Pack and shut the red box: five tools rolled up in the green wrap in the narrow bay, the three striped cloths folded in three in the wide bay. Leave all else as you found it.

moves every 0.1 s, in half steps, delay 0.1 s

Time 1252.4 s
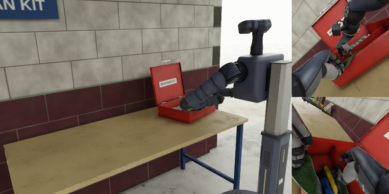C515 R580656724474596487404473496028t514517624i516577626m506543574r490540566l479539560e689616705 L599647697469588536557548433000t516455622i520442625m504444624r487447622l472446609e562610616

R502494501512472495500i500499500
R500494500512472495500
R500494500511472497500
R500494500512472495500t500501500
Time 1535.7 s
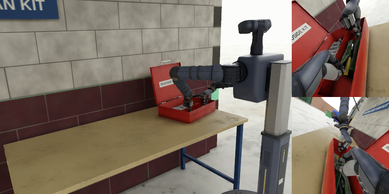C515 R620646736474592469420462454000t515541625i522555626m507545563r490543556l478542551e715598723 L585653715507598517491517402000t515460624i518449626m506456568r490459561l478460555e547560629

Re501496503 L491502495500494504500e502494504
L493502496500494504500e500496500
L491502495500492504500e500498500
L492506493497492505500e500504500
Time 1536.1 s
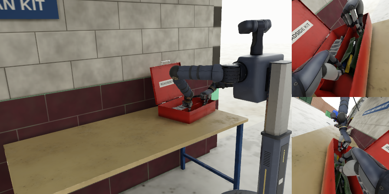C515 R620646736474592469420462454000t515541625i522555626m507545563r490543556l478542551e715597723 L583654714504599516496516401000t514460624i517449626m506456568r490459561l478460555e547559629

L493506496498494503500e500502500
L495508497
L497510498
L497510498499498502500
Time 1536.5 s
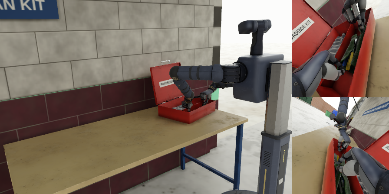C515 R620646736474592469420462454000t515541625i522555626m507545563r490543556l478542551e715597723 L581655713501599515500515401000t514460624i517449626m506456568r490459561l478460555e548560629

L498510496
L499510497e496518491
L498510499
L498512499
